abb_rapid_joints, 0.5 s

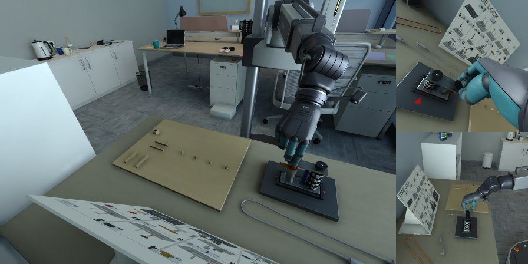R joints -15 84 97 -21 -50 33, 722 134 109, 3 -3 -100, 98 -17 3, 7, tips 6 39 119, 24 63 123, 6 58 121, -8 28 66, -17 31 57. Torso joints 690. Base. Camera 1119 89 443, -70 -40 -59, -46 89 -6
MoveAbsJ [-14.6,83.7,96.9,-21.3,-50.0,32.9], vmax, fine, tool0;
g_MoveTo 6.8;
Set_thumb [5.7,39.1,119.2];
Set_index [24.3,63.5,123.0];
Set_middle [5.9,58.2,120.6];
Set_ring [-7.9,28.4,65.7];
Set_little [-16.9,30.9,56.9];
Set_torso [689.7];
Set_base [0.0,0.0,0.0];

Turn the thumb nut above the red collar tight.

MoveAbsJ [-21.7,84.6,193.7,-39.2,-88.4,93.6], vmax, fine, tool0;
g_MoveTo 0.0;
Set_thumb [16.2,44.9,118.3];
Set_index [22.3,56.2,122.1];
Set_middle [5.9,56.0,120.9];
Set_ring [-7.9,28.1,63.6];
Set_little [-16.6,31.2,57.1];
Set_base [-0.2,0.1,0.0];
